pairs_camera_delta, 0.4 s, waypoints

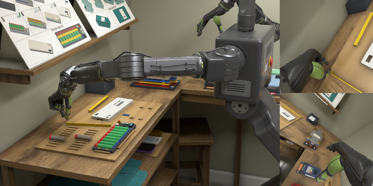R 343 -286 2050, 3 94 35, -90 -12 41, 96, tips 15 -12 123, 21 106 124, 4 106 125, -13 107 122, -28 104 102. L -306 91 1722, 3 94 35, 64 25 -72, 5, tips 15 -32 124, 16 -62 125, 7 -44 74, -10 -40 66, -21 -39 59. Base. Camera 721, -3 -94 -35

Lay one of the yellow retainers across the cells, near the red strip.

R: position x=+0 y=+0 z=+0 rotation rx=+0.1 ry=+0.0 rz=+0.0 | L: position x=+0 y=+14 z=+4 rotation rx=-0.1 ry=-0.4 rz=-0.2 grip=-1 thumb thumb_x=+0 thumb_y=-1 thumb_z=+0 index index_x=+0 index_y=+1 index_z=+0 middle middle_x=+0 middle_y=+0 middle_z=+0 ring ring_x=+0 ring_y=+0 ring_z=+0 little little_x=+0 little_y=+0 little_z=+0
